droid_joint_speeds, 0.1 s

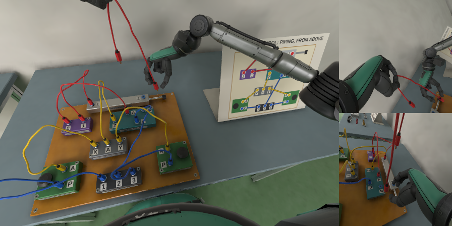R joints 71 43 -66 94 94 -62 -3, 503 -54 960, -26 20 -95, 61 79 0, 31, tips 15 24 124, 24 69 125, 6 70 125, -10 40 66, -21 39 60. L joints 93 54 -64 123 64 -52 38, 492 24 1211, 41 -35 -84, -64 55 -54, 0, tips 17 -38 107, 19 -51 108, 6 -45 63, -10 -43 56, -22 -42 51. Torso joints 271. Base. Head -11 49. Camera 117 -15 1315, 57 -13 -81, -20 -98 2

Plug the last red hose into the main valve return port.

[-0.04, -0.13, -0.06, -0.01, -0.14, 0.09, 0.11, 0.67, 0.000, 0.000, 0.000, 0.000, 0.000, 0.000, 0.000, 0.000, 0.000, 0.000, 0.000, 0.000, 0.000, 0.000, 0.000, -0.31, 0.10, -0.10, 0.17, -0.41, 0.19, 0.15, 1.00, 0.000, 0.000, 0.000, 0.000, 0.000, 0.000, 0.000, 0.000, 0.000, 0.000, 0.000, 0.000, 0.000, 0.000, 0.000, 0.000, 0.000, 0.000, 0.00, 0.00, 0.00]
